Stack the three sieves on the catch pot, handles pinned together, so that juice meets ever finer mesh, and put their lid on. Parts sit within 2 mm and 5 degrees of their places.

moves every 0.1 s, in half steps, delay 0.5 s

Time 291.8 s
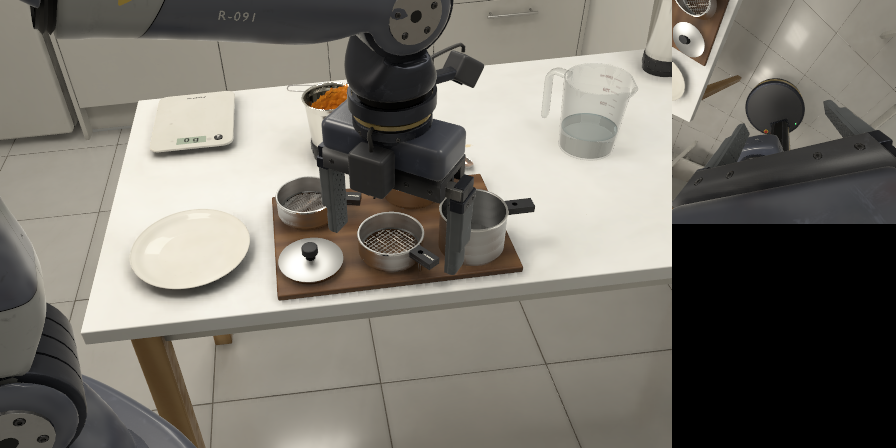C539 R509606373500600500585500447110e437517340

hold
B504499500
B515495500
B529491500
B541487500
B550484500
B555482500
B555482500
B552483500
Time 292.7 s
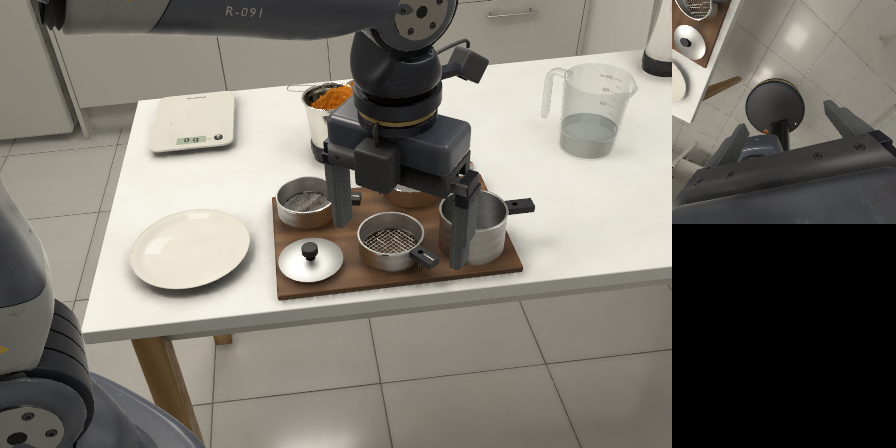C539 R513606376500600501585500447110e442517344

B544486500
B533490500
B519494500
hold
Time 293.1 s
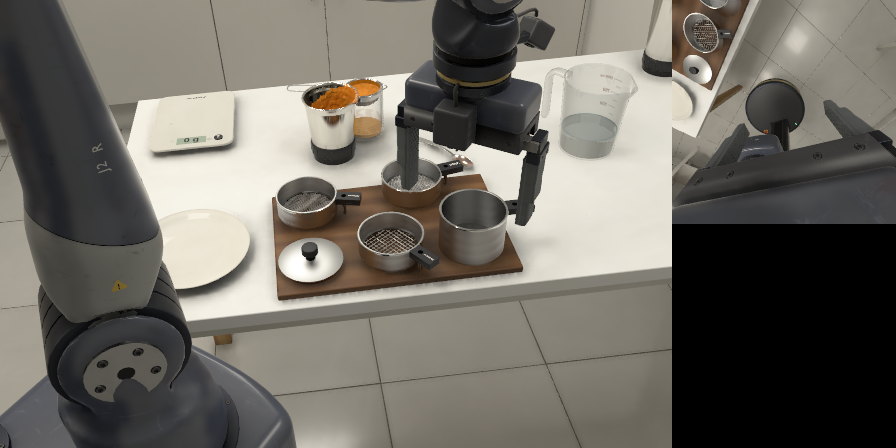C539 R532606392500600500585500447110e460517360

hold
hold
hold
hold
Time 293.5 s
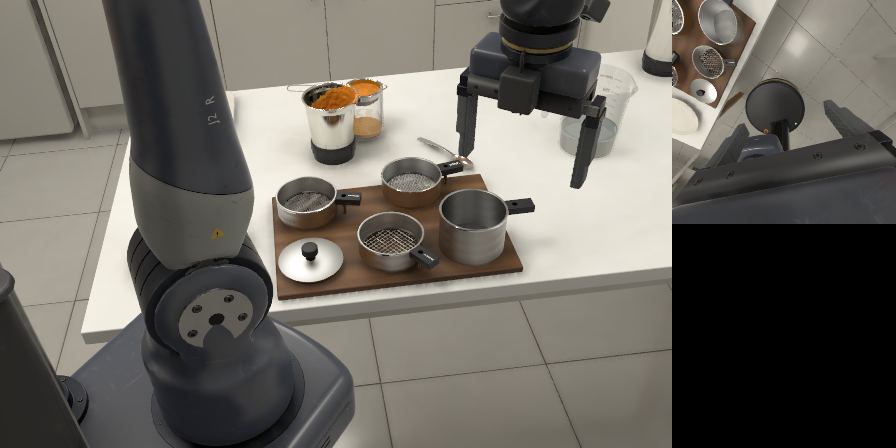C539 R544606403500600500585500447110e472517370

hold
hold
R500508512500494500460
R500518528500490500460
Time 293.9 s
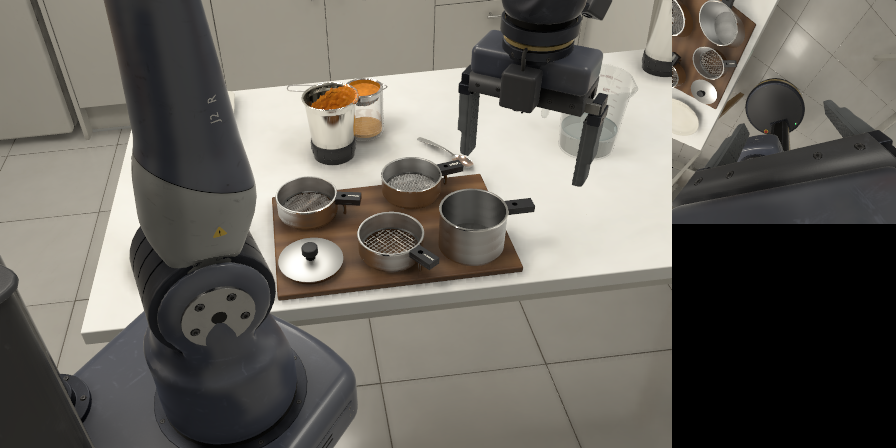C539 R544606402500600501585500447110e472517370

R498528545500486500460
R498536561500482500463
R498546575500482500500
R498554587500482500500
R497558593502482500500
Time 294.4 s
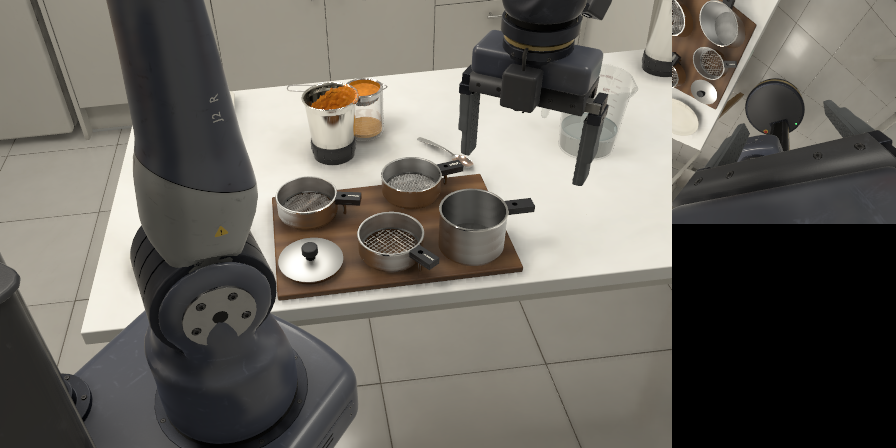C539 R544607404500600500586500450101e474517371

R499558595502482500500
R499558593502482500500
R497558593500482500500
R497558593500482500500
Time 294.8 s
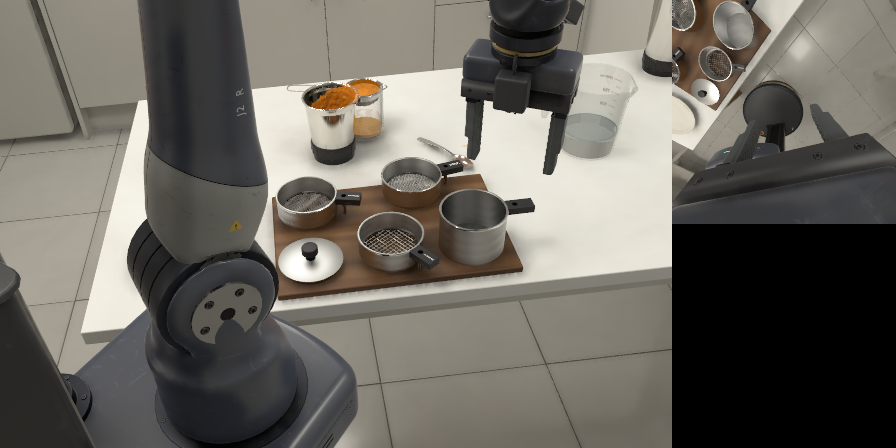C539 R543615416500600500591500459069e480518376

R499556593502482500500
R498556591502482500500
R498556591502482500500
R497558593502482500500
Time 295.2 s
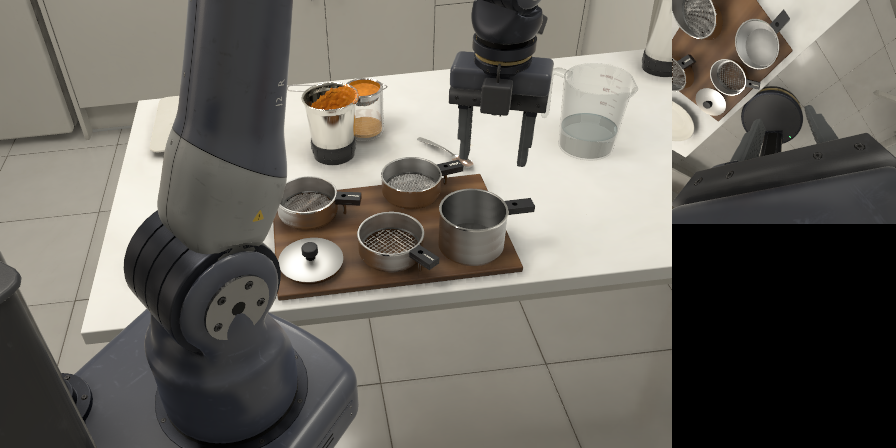C539 R543627436500600500596500472059e490523389

R497558593502482500500
R498556591502482500500
R498558591502482500500
R496556591500482500500
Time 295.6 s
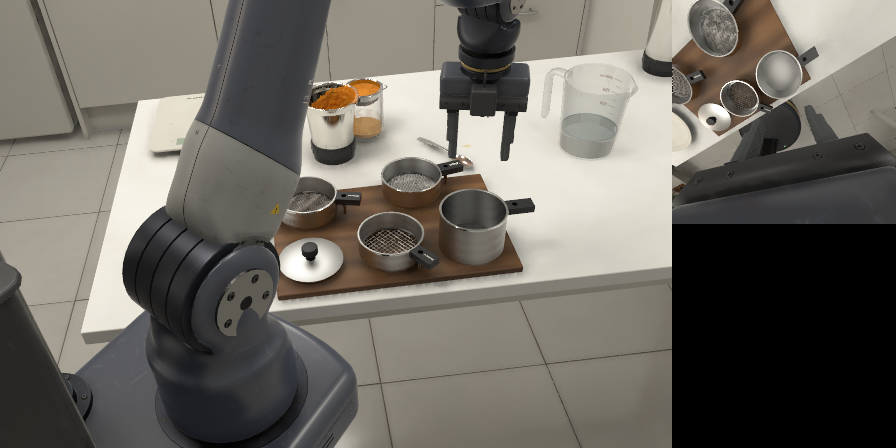C539 R542642459500600500599500487059e500535409

R496556591500482500500
R499552583502482500500
R500548573502482500500
R500542557502482500500
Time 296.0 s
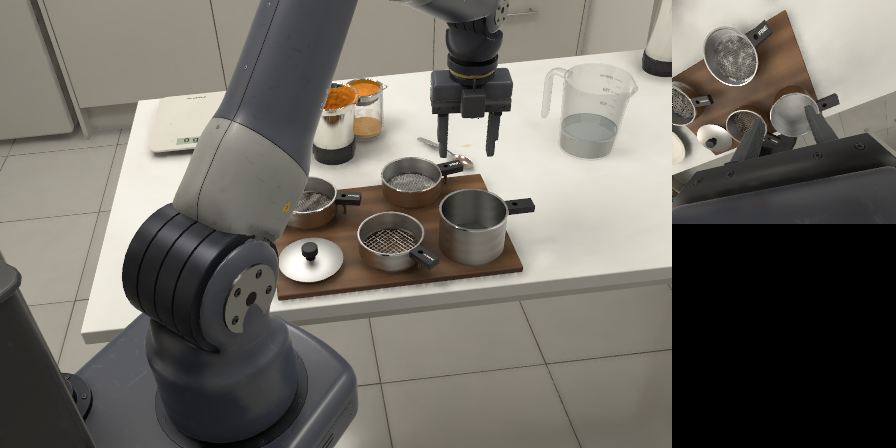C539 R541653477500600500600500499059e503545420

R498536541502484500500
R499528522502486500500
R499520510502488500500
R500510502
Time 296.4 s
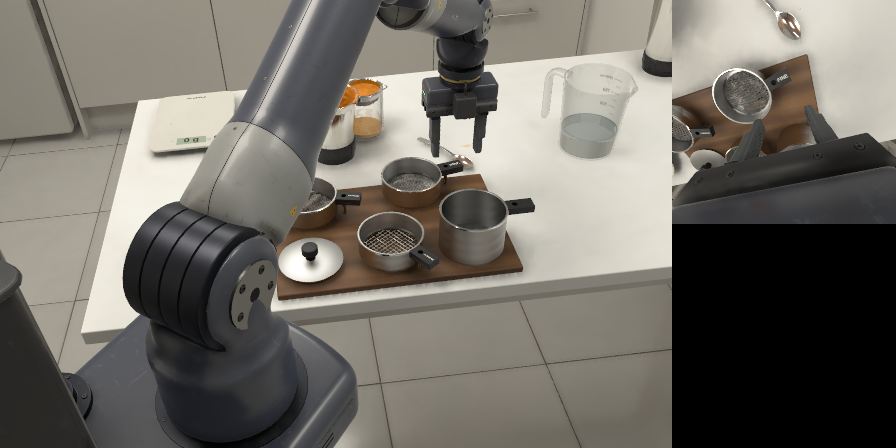C539 R541667499500600499599500514059e506566437

hold
hold
hold
hold
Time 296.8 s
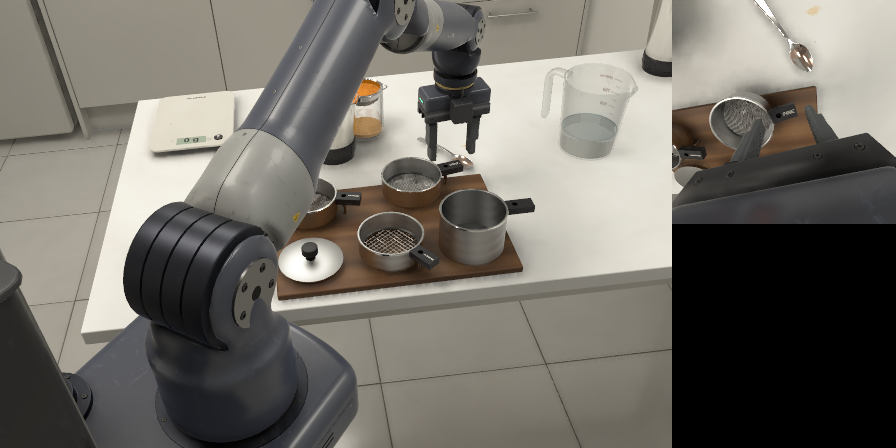C539 R540674507500600500597500526059e506575441

hold
R500496498
hold
R500496498
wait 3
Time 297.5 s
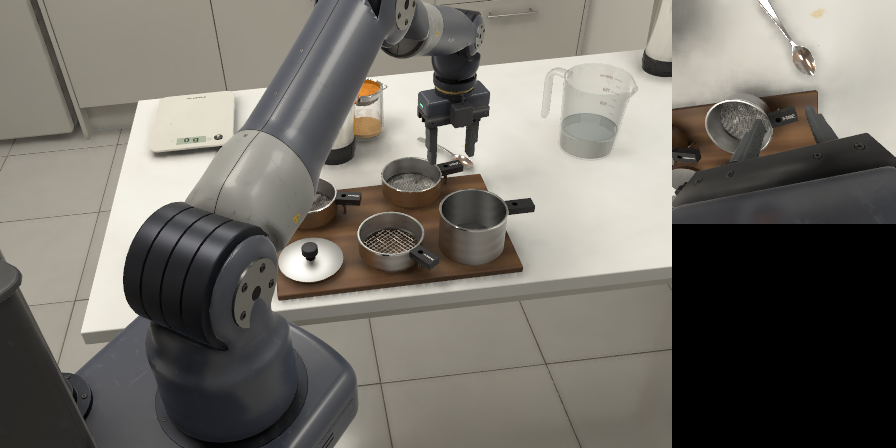C539 R540675507500600500596500527059e506575441

R499502496
R499506492
R497510492
R497508492500498500500
R497508492498498500496
R499508494
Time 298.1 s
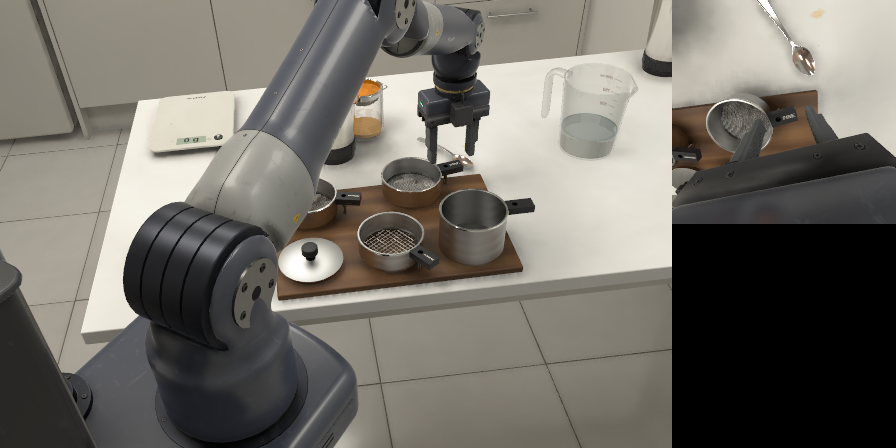C539 R540675507500600500596500527059e506575441

R499510496
R500510498
R500510498
R500510498
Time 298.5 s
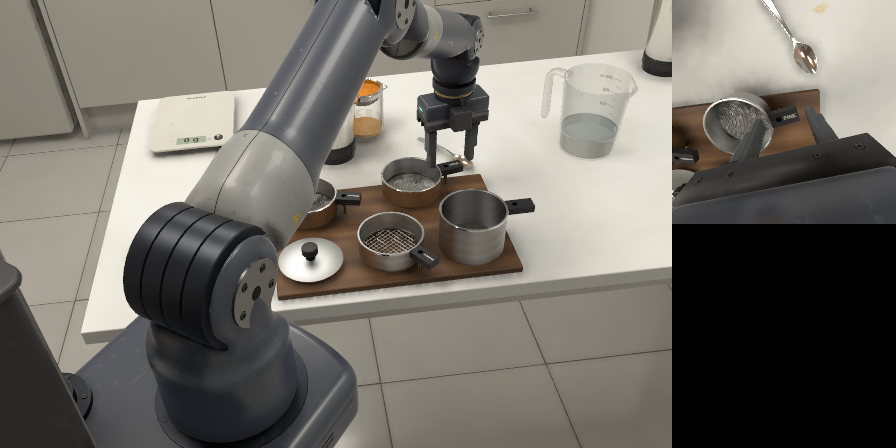C539 R540677506500600500596500528059e506575441

R500510498
R500510498
R500506498
hold
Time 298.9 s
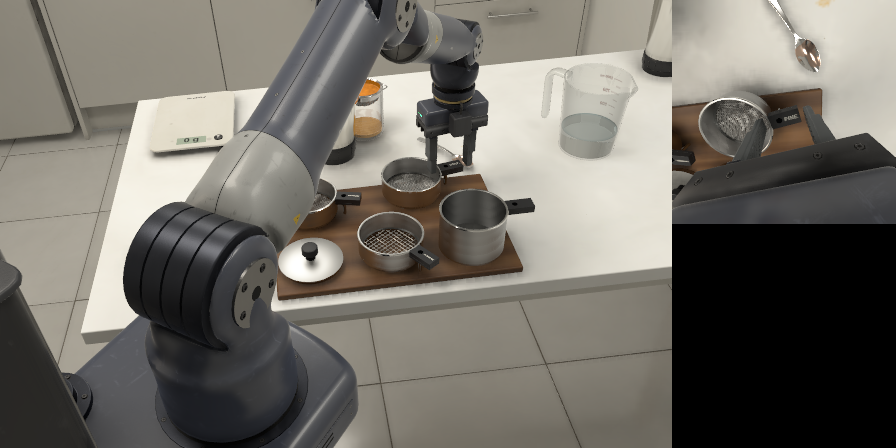C539 R540679505500600500596500528055e506577442

hold
hold
hold
hold
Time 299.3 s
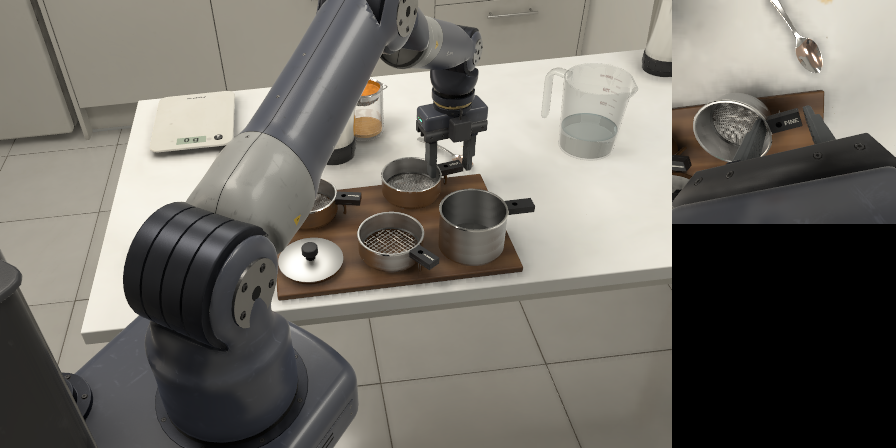C539 R540682505500600500596500528055e507578442

hold
R500498498500500500460
R500498498500500500460
R500498498502500500460
R500498498502500500490
R500494498500500500490
R500482498500500500490
R500464498500502500500
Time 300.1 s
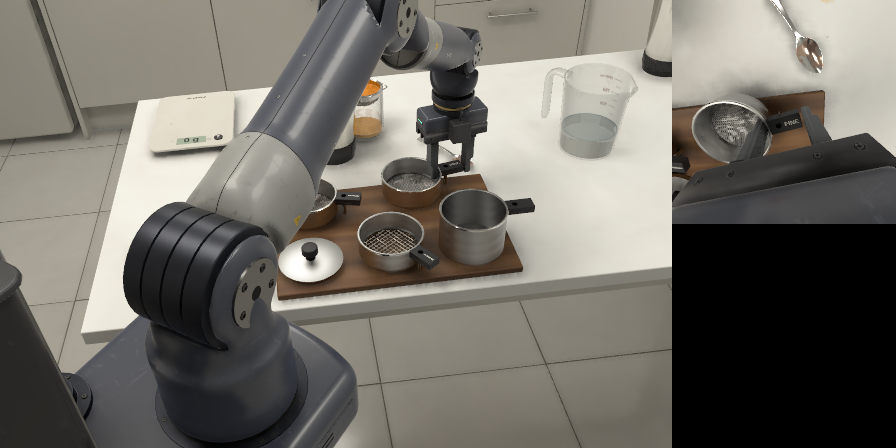C539 R540682505500600499596500528046e507578442

R503446492500504500500
R511432478500506500500
R522426457500508500500
R530432439500508500500
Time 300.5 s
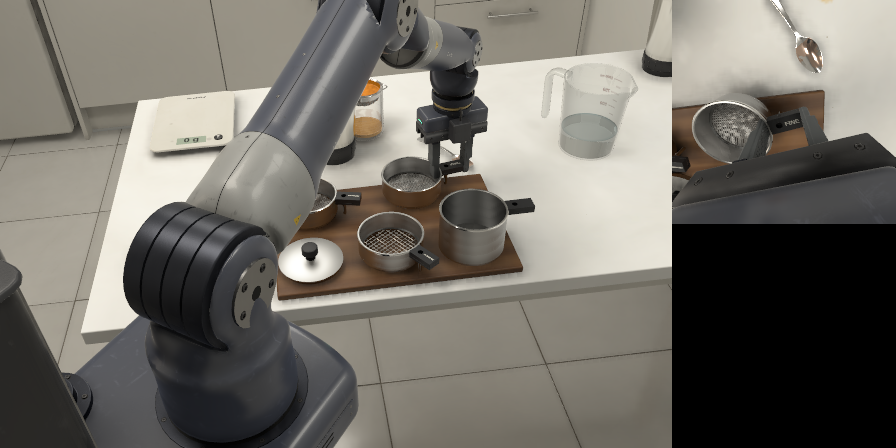C539 R540681505500600500596500528045e507577442

R538448426500508500500
R543464417498508502500
R547474413498508502500
R545482415500508500500
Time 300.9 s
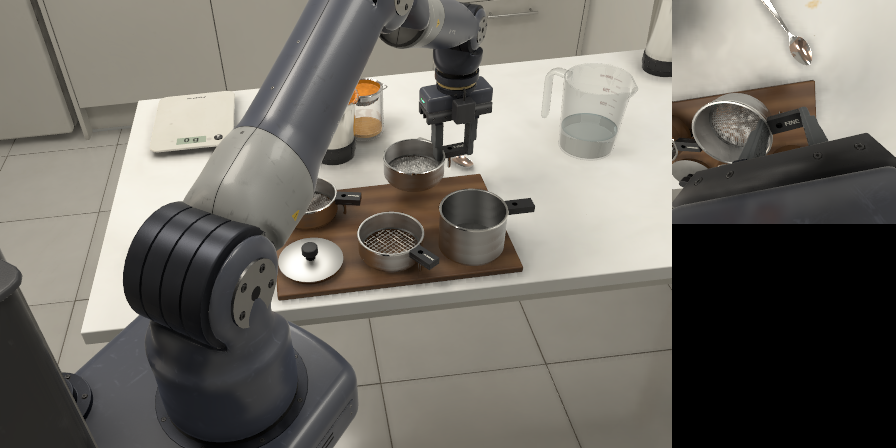C539 R542667501500600500597500524045e506566437

R541486420500506500500
R535490429500506500500
R529494444498508500500
R520496457498508500500
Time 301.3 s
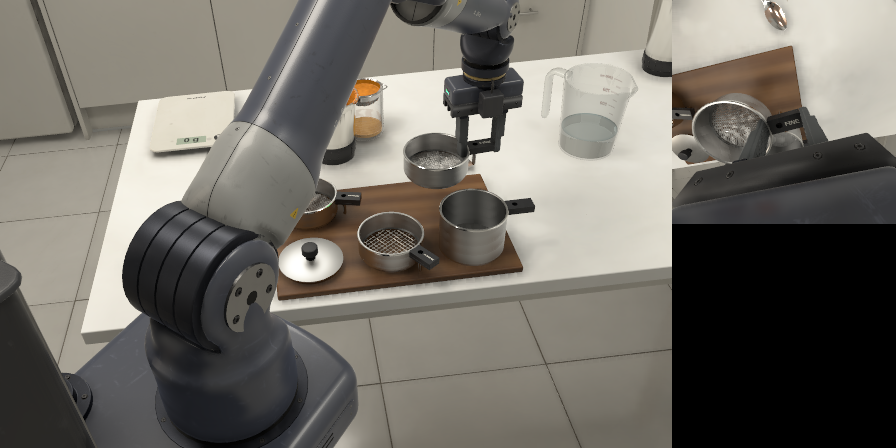C539 R550659487500600500598500519045e508557429

R512502472500506500500
R506504483
R503504494
R500502498
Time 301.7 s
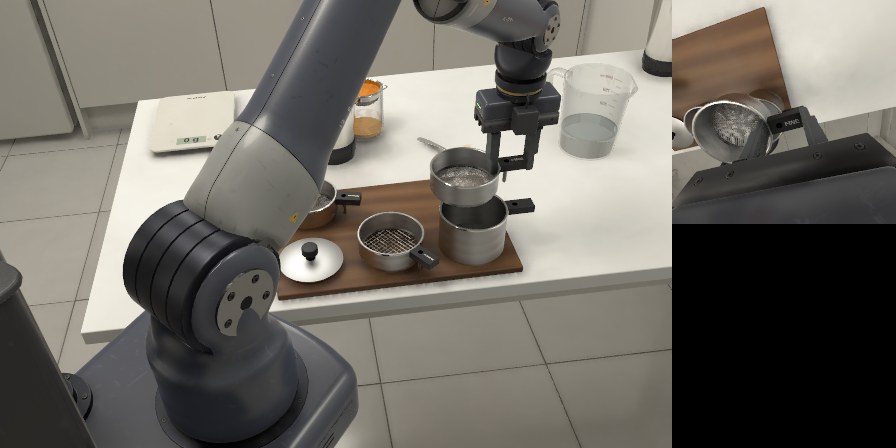C539 R559657469500600500599500513045e513550418

hold
hold
hold
R500498498
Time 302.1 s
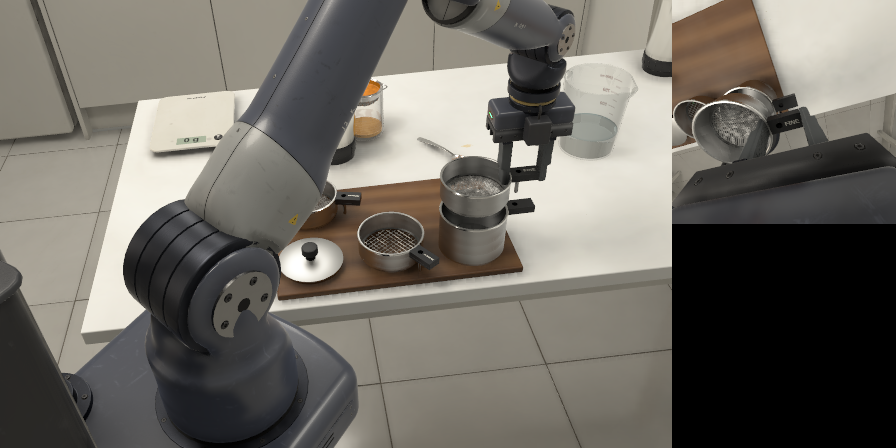C539 R561658465500600500599500510045e514549416

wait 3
R498502498
R498506500
R500510502500502500500
R500510502
R500508500
R500508500
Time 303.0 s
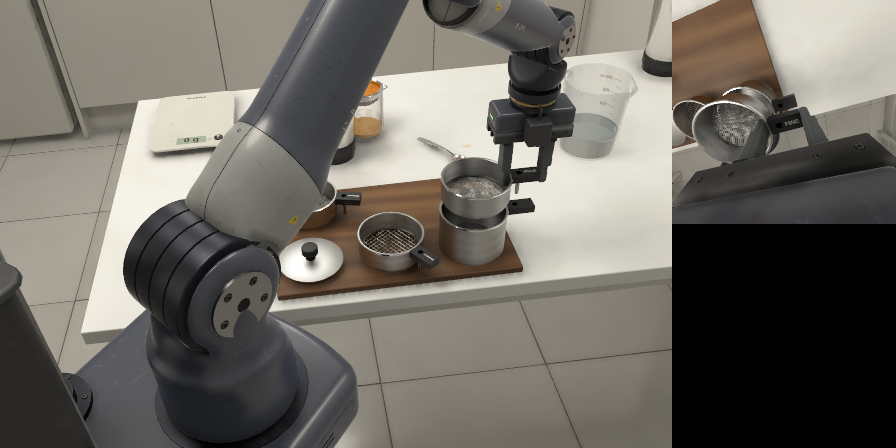C539 R562658465500600500599500510045e514550416

R500510498
R498510498
R498508498
R500508498
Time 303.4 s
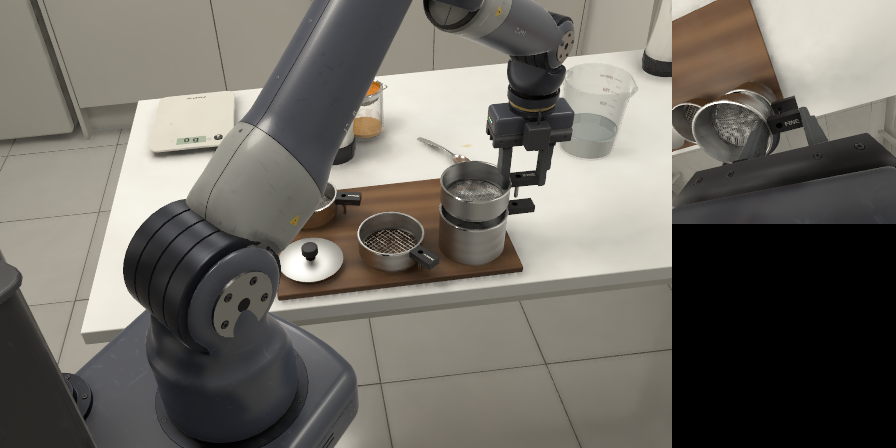C539 R562661466500600500600500509045e515551417

R500510498
hold
hold
hold
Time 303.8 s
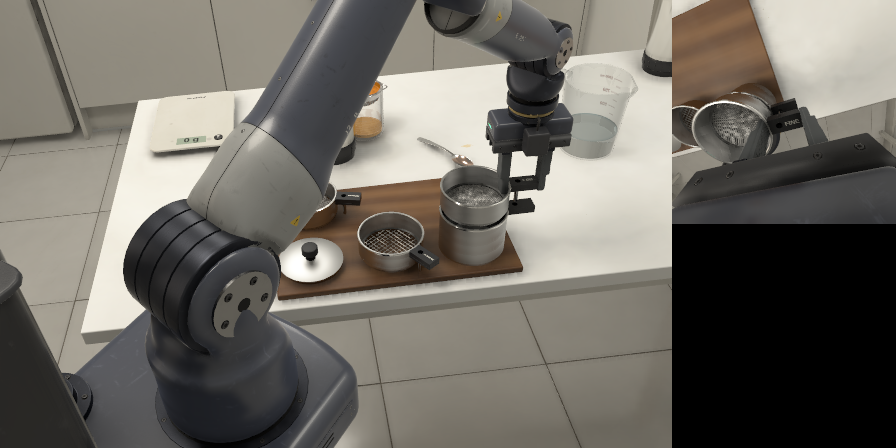C539 R562663466500600500600500509045e516552418

hold
hold
hold
hold
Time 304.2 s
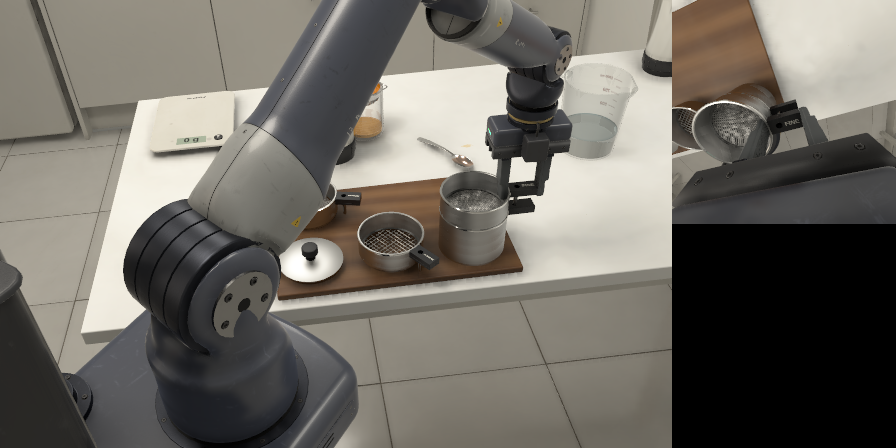C539 R562665466500600500600500509045e516553418

R500498498500500500515
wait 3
R498492498
R498478498
R496460501502502500500
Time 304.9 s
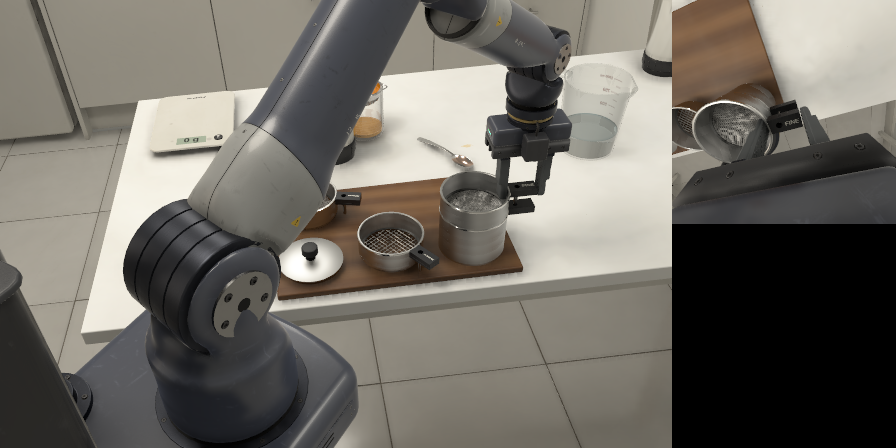C539 R562665466500600499600500510056e516553419

R488444502502504500500
R465442509500506500500
R432458519500506500500
R409480529500508500500
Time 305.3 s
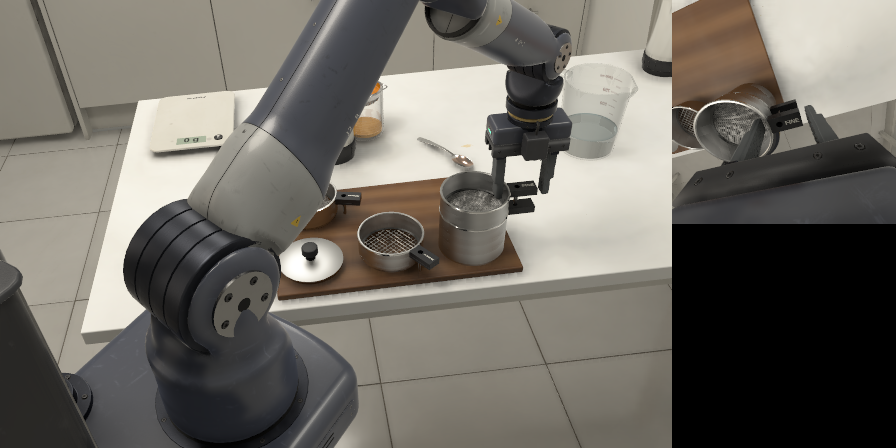C539 R562663466500600499600500510060e516552418

R399502530500508500500
R399516530500508502500
R399526530500508502500
R403530531500508500500
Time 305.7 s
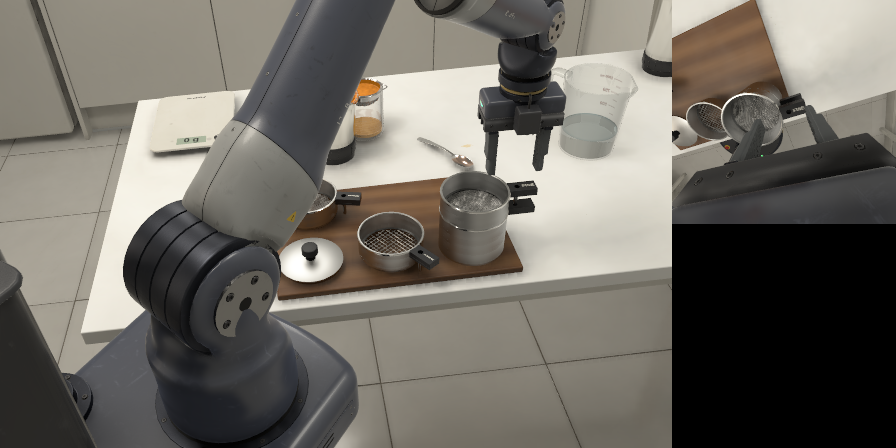C539 R556653468500600500600500506060e511547416

R401534530500508500500
R403534529500508500500
R403534529500508502500
R407538529502508502500
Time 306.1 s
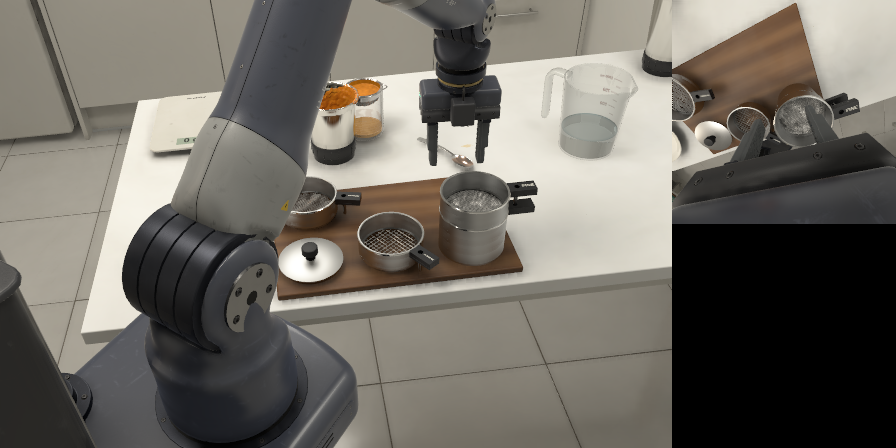C539 R532655475500600500600500500060e499542420

R417540526502508500500
R434538519500508500500
R451538513500508502500
R469534508502508502500
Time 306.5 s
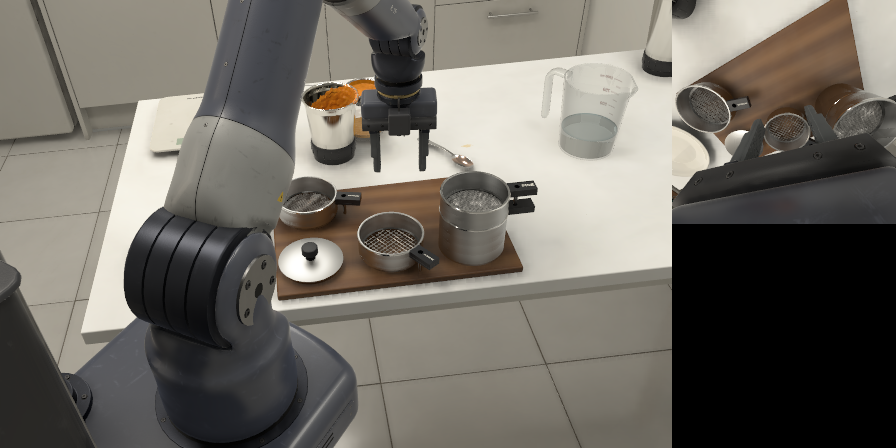C539 R511663482500600499600500493060e490544427

R486524504502506500500
R494514499500504500500
R500506498
hold
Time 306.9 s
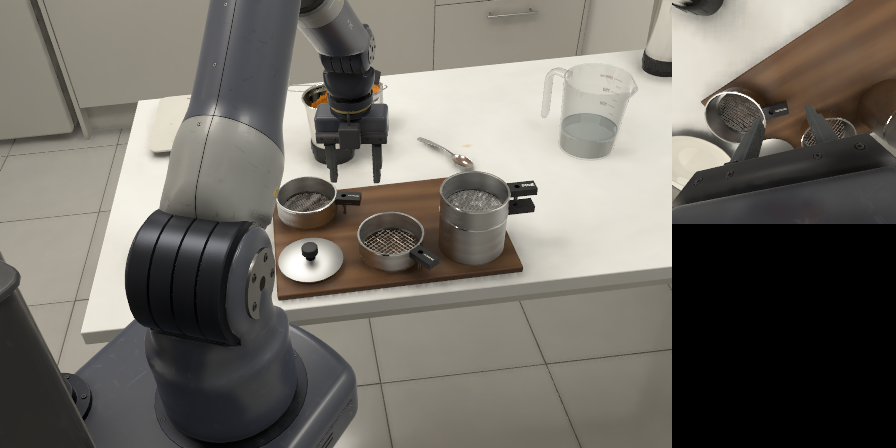C539 R497671486501600500599499488060e484547432

hold
hold
R500500498
R501504496
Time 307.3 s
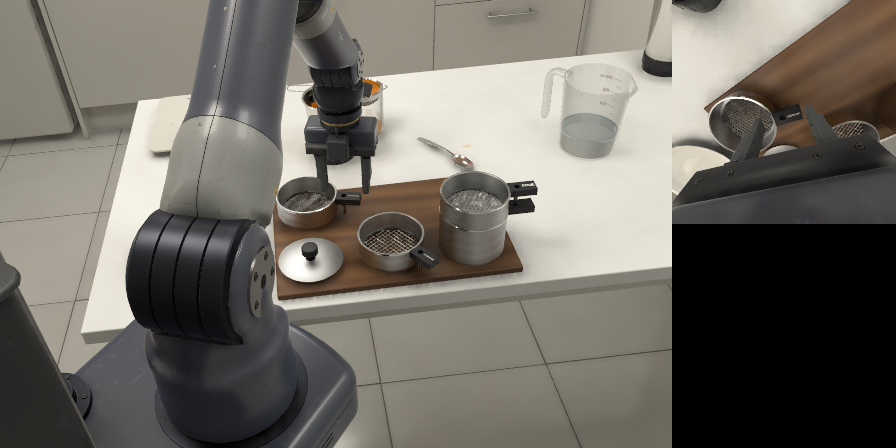C539 R494676487500600500599500484060e482551436

R503508494
R503508494500498500500
R503510494500498500496
R501510496
R500510498
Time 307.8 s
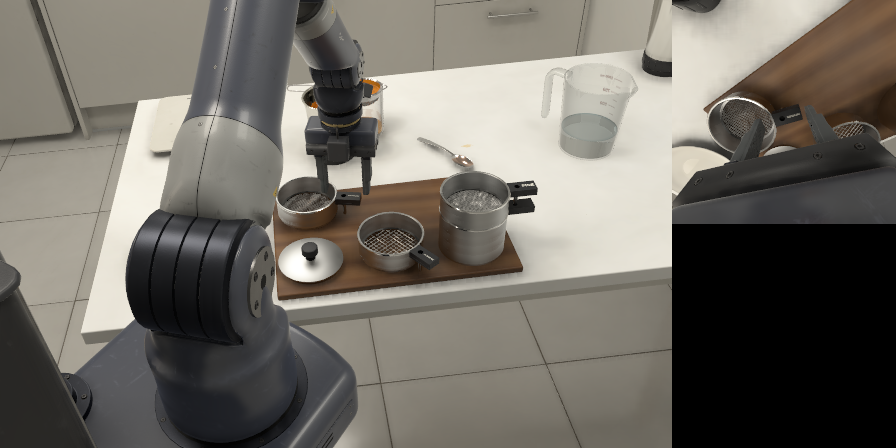C539 R494676487500600500599500484060e482551436

R500510500
R500510498
R502510498
R500510498
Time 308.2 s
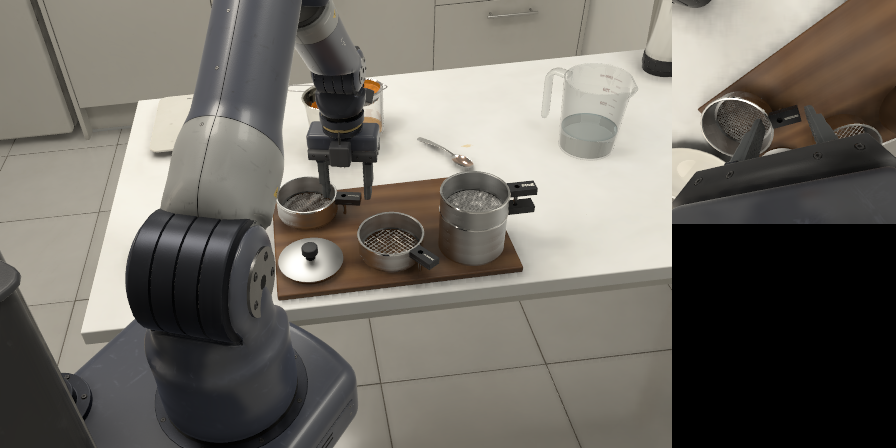C539 R494679486500600500599500485056e483552437

R500506498
hold
hold
R502498498500500500460
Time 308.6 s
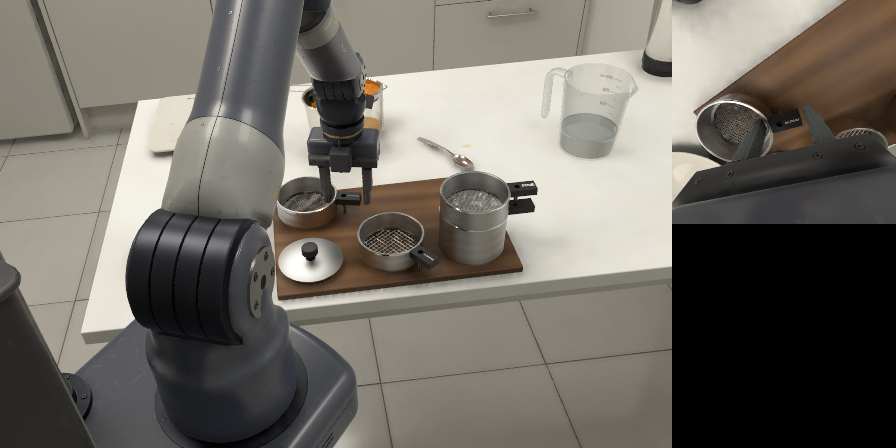C539 R494681487500600500599500485056e483554438

R502498498500500500460
R500498498500500500460
R500498498502500500490
R500494498502500502490
R502482498500500502490
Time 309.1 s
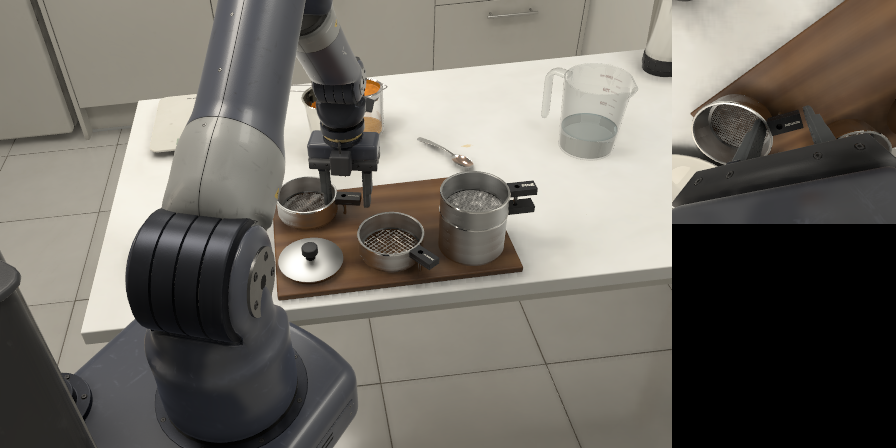C539 R494682486500600500599500485055e483555439

R504464497500498500500
R509444495500496500500
R523430491500494500500
R546424484500492500500
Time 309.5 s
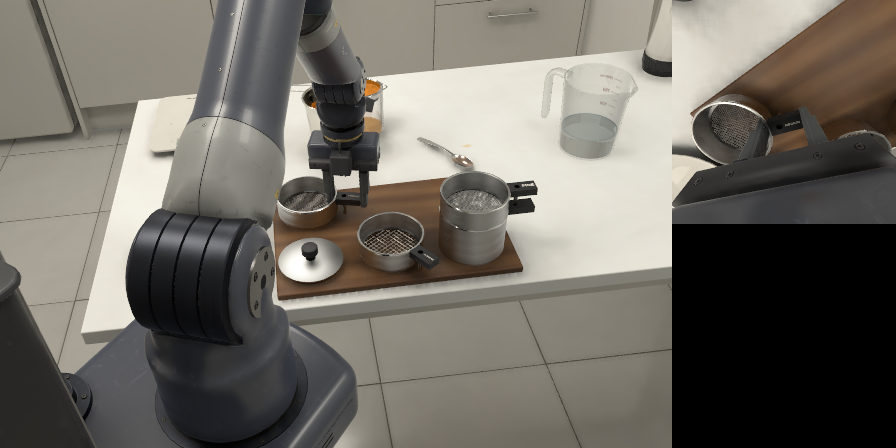C539 R494682486500600500599500485045e483554438

R565426477500492500500
R581436471500492500500
R591448469500492500500
R595458469498494500500
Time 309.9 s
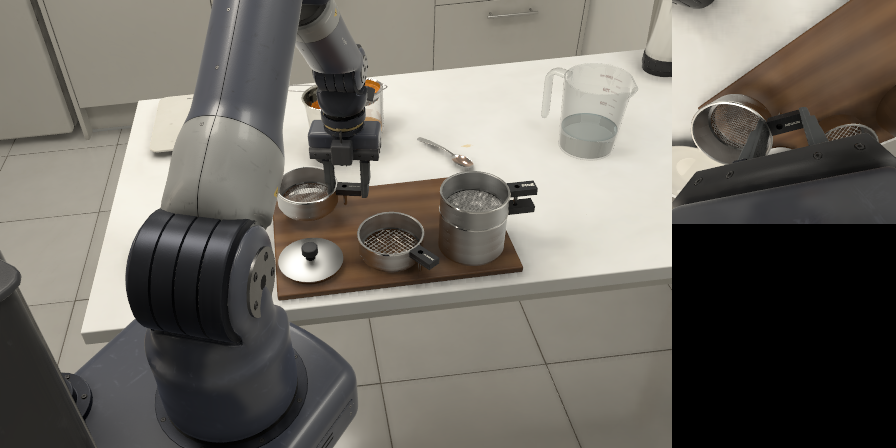C539 R496673486500600500599500487045e483548433

R595466469498494500500
R597472469500492500500
R599476468502492500500
R600478466500492500500
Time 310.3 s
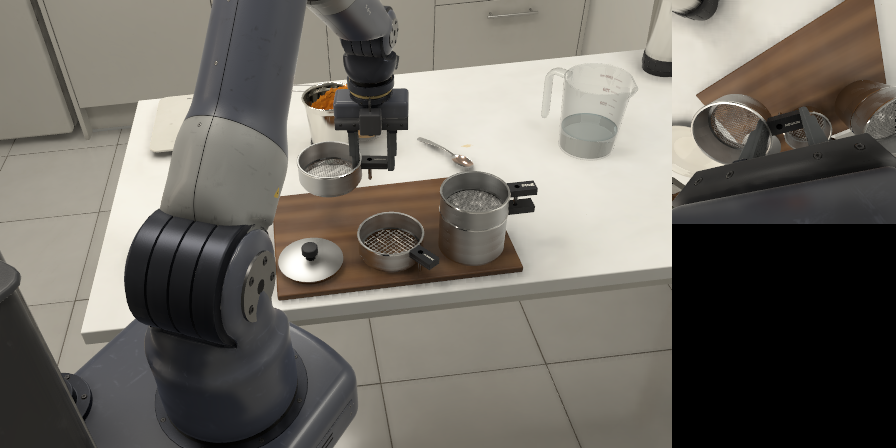C539 R508660482500600501600500492045e488542425

R599480468500492500500
R591484469500494498500
R579488473500494498500
R563496477500492500500
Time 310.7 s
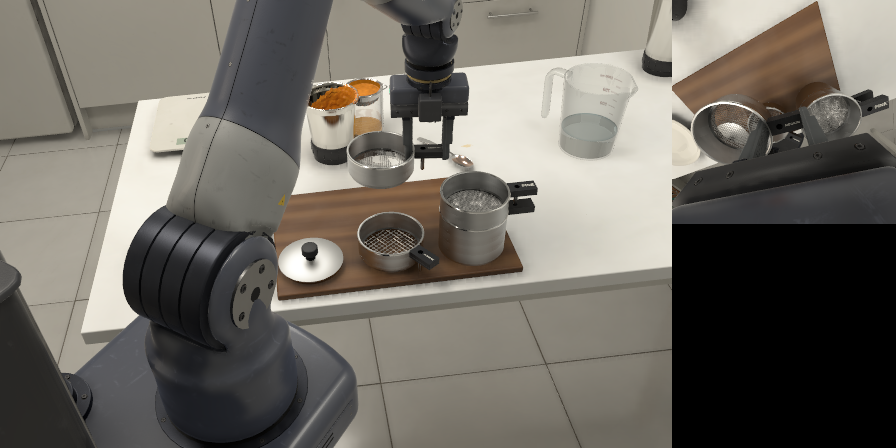C539 R532652475500600500600500499045e499541418

R548506483500492500500
R527512490500494500500
R510514497500496500500
R502510498
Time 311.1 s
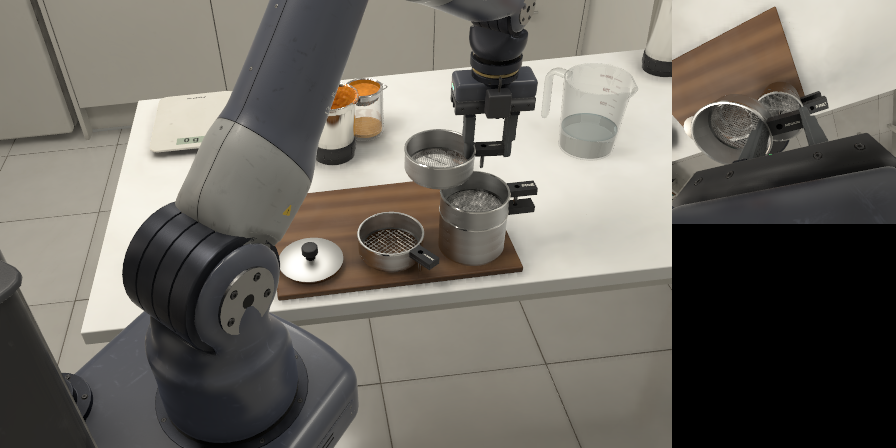C539 R553648469500600500600500504045e508543415

hold
hold
hold
hold
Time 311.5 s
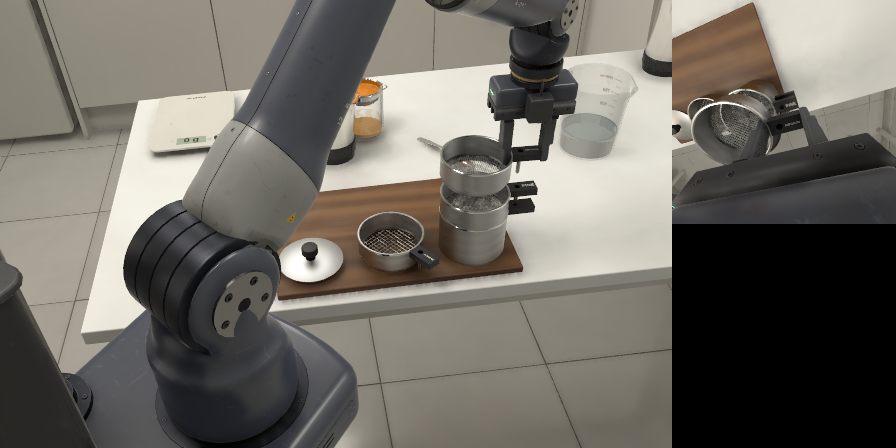C539 R561650466500600500600500509045e512546414

R498500498
hold
R498498498
hold
R498498498
hold
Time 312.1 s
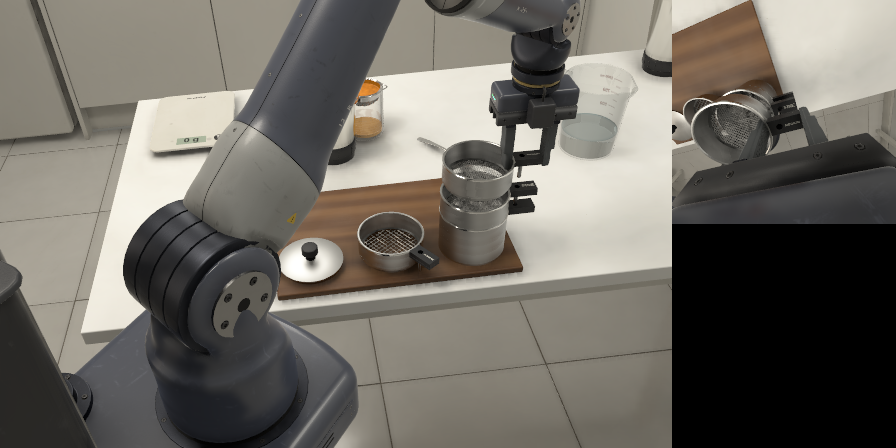C539 R562651466500600500600500510045e513547415

hold
R500504498
R500508498
R500510498
R498510498
R498510498
R500508498
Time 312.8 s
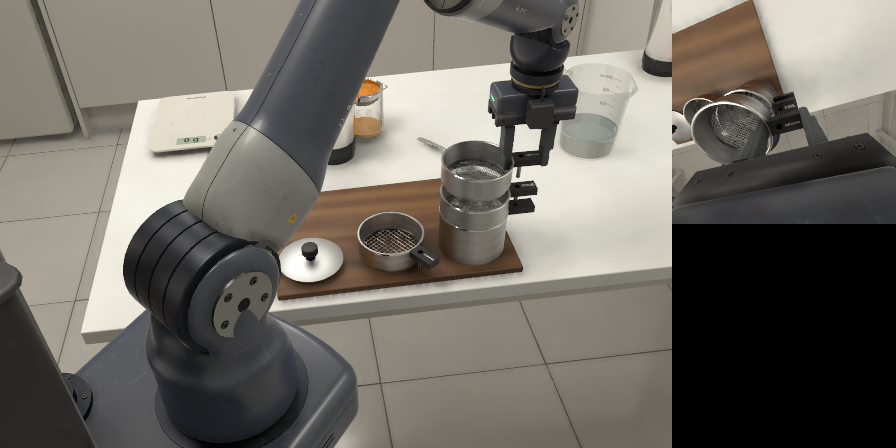C539 R562652466500600500600500510045e513547415

R500508498
R500510498
R498508498
hold
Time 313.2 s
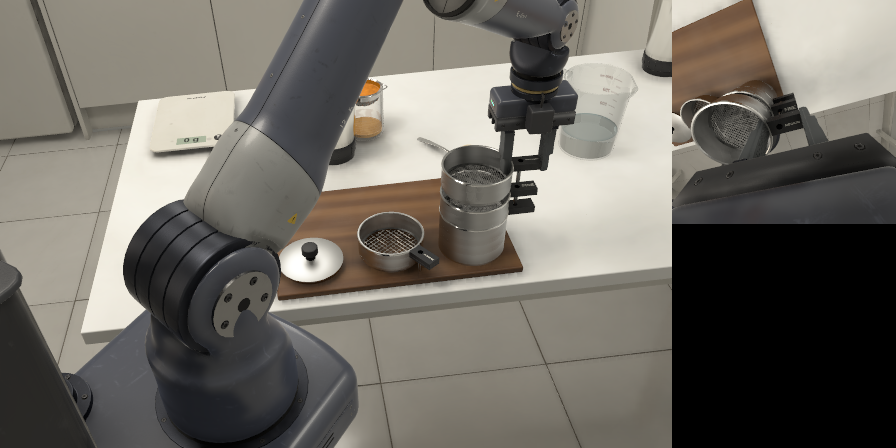C539 R562654466500600500600500510045e514548416

hold
R500498498
hold
hold
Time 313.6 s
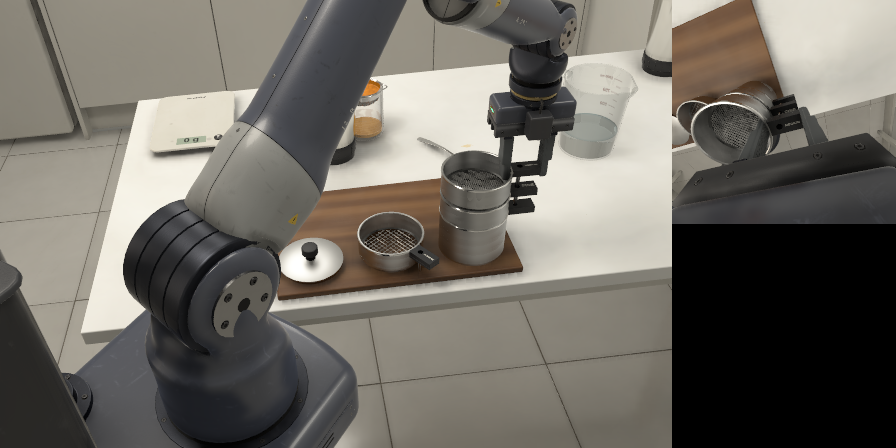C539 R562657466500600500600500510045e514549416

hold
hold
R500498498500500500515
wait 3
R498496498
R498488498
R498476498
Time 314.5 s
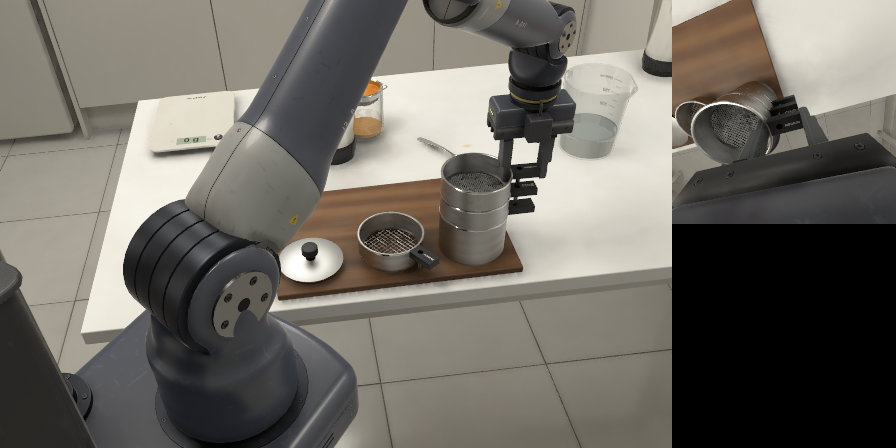C539 R562657466500600500600500510053e514549416

R500466498
R491460493500506500500
R472464484500520500500
R454472476500532500500
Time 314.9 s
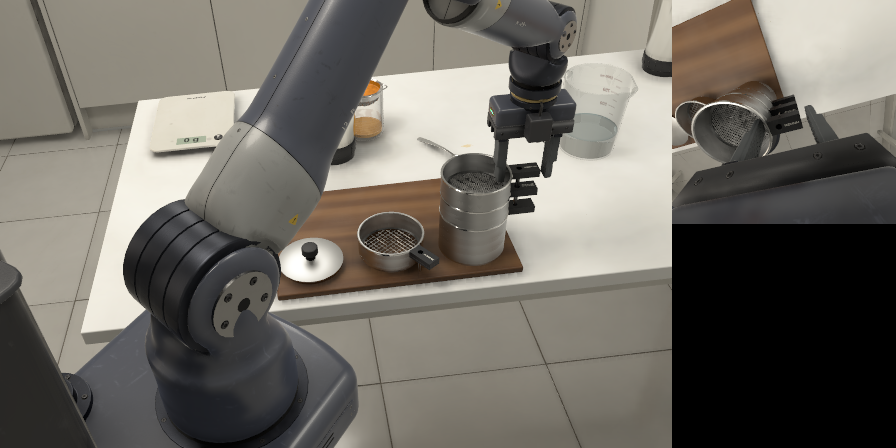C539 R562657466500600500600500510060e514549416

R446482473500536500500
R444490473500538500500
R444496471500538500500
R444500471500536500500
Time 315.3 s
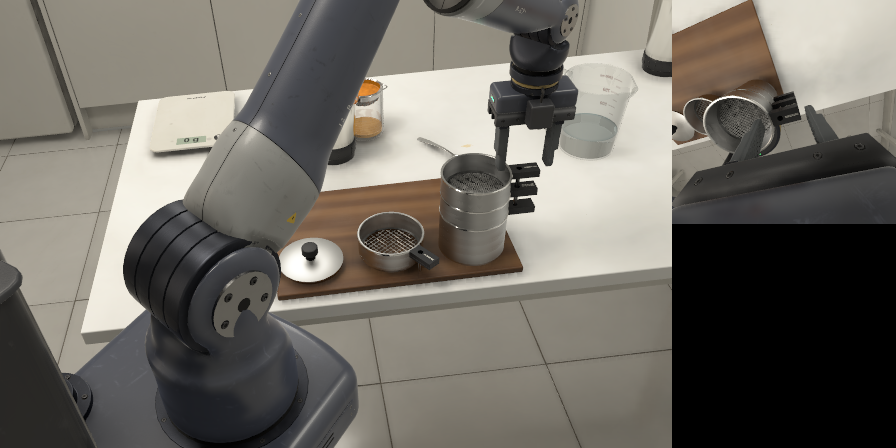C539 R560650465500600500600500506060e510544413

R444502471500536500500
R446508473500536500500
R446514473500536500500
R448522475500536500500
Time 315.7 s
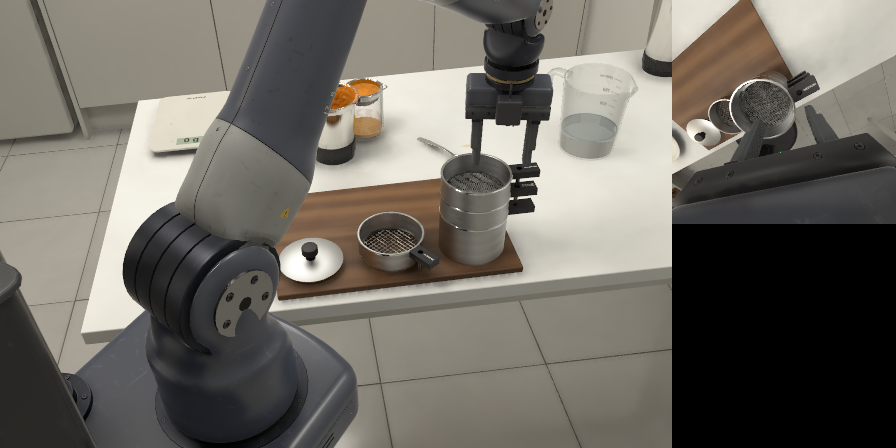C539 R549646460500600500598500479060e503536409

R452530476500538500500
R459536477500538500500
R463546481500536502500
R470550486500530502500
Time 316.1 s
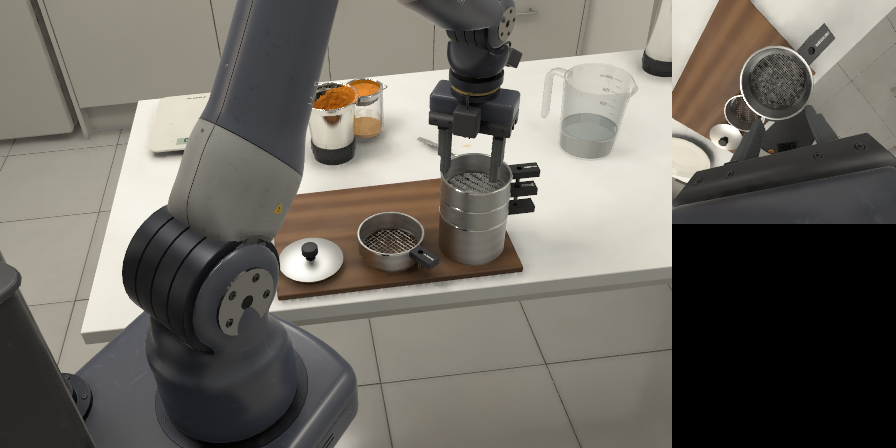C539 R537648454500600500588500453060e497532405

R479556491500520500500
R485556492500510500500
R491552495
R494546497
